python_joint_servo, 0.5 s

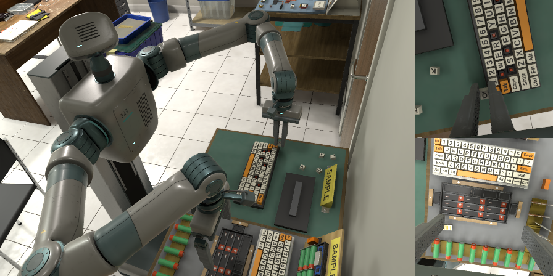R joints 107 55 -88 108 -76 102 52, 550 -324 216, 0 0 -100, 4 -100 0, 128. L joints 98 41 -100 106 97 -78 -28, 590 179 69, 0 -10 -99, -100 3 0, 14. Torso joints 602. Base. Camera 768 -665 972, -35 62 -70, 92 38 -13
right.servo_j([1.873, 0.960, -1.540, 1.882, -1.318, 1.779, 0.911])
right.gripper.move(0.128)
left.servo_j([1.718, 0.713, -1.747, 1.855, 1.699, -1.368, -0.486])
left.gripper.move(0.014)
torso.move(0.602)
base.move(0.000, 0.000, 0.000)

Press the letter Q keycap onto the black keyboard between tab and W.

right.servo_j([1.875, 0.959, -1.539, 1.880, -1.317, 1.781, 0.911])
left.servo_j([1.694, 0.688, -1.718, 1.906, 1.733, -1.436, -1.221])
left.gripper.move(0.011)
torso.move(0.600)
